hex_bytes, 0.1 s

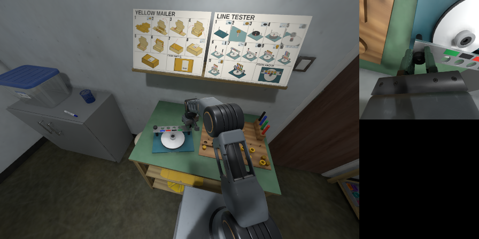R 67 663 535, 0 100 0, -88 0 -48, 25. Base. Camera 774, 0 74 67, 100 0 0

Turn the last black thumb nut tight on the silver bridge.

80080080080080080092B800800800
